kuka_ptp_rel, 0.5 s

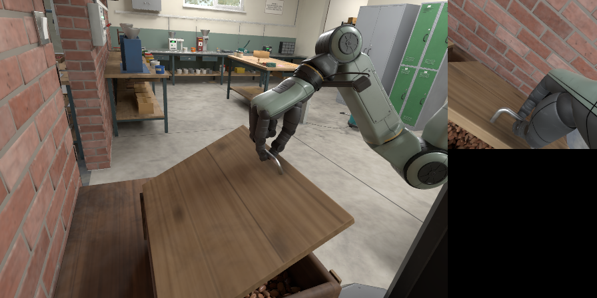R joints 29 15 125 19 -102 -18, 562 -168 329, 7 0 -100, 100 0 7, 0, tips 20 47 147, 22 66 149, 8 53 76, -14 51 68. Torso joints 690. Camera 834 250 568, -34 -83 -43, -94 35 6

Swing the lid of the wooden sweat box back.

PTP_REL {A1 -5.63, A2 18.17, A3 -12.98, A4 -4.17, A5 -8.00, A6 4.38}
SET_thumb({thumb_x 0.1, thumb_y -0.9, thumb_z 1.2})
SET_index({index_x -0.5, index_y 1.4, index_z 2.4})
SET_ring({ring_x 0.0, ring_y 1.5, ring_z -1.7})
